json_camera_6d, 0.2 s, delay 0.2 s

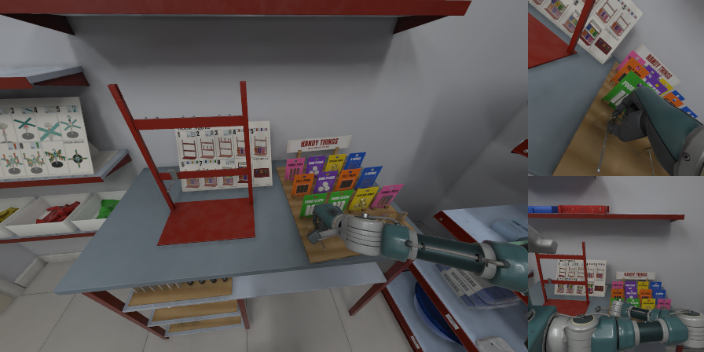R 180 170 601, -4 62 78, -16 -78 61, 3, tips 15 34 125, 16 60 125, 7 43 74, -10 40 66, -21 39 59. Base. Camera 569, 0 -78 -62
{"arm": {"position": [0.180, 0.170, 0.601], "rotation": [-0.987, 0.101, -0.127, -0.158, -0.776, 0.611], "gripper": 0.003, "thumb": [0.015, 0.034, 0.125], "index": [0.016, 0.060, 0.125], "middle": [0.007, 0.043, 0.074], "ring": [-0.010, 0.040, 0.066], "little": [-0.021, 0.039, 0.059]}, "base": [0.000, 0.000, 0.000]}

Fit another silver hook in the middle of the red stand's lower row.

{"arm": {"position": [0.180, 0.163, 0.597], "rotation": [-0.987, 0.101, -0.127, -0.158, -0.776, 0.611], "gripper": 0.000, "thumb": [0.016, 0.046, 0.120], "index": [0.018, 0.050, 0.122], "middle": [0.007, 0.043, 0.068], "ring": [-0.010, 0.040, 0.061], "little": [-0.020, 0.040, 0.055]}, "base": [0.000, 0.000, 0.000]}
